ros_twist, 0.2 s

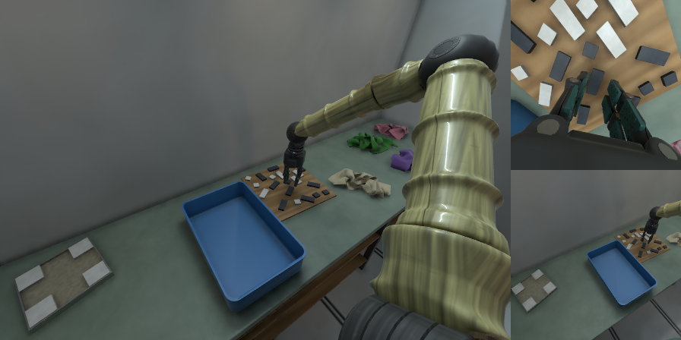R 662 -624 80, 0 0 -100, -84 -54 0, 35. Base. Camera 122 -51 706, 66 -46 -60, -57 -82 0

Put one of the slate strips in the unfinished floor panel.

twist: {linear: {x: -0.002, y: 0.004, z: -0.040}, angular: {x: -0.01, y: -0.02, z: -0.07}}
gripper: {position: 0.035}
cmd_vel: {linear: {x: 0.000, y: 0.000}, angular: {z: 0.00}}
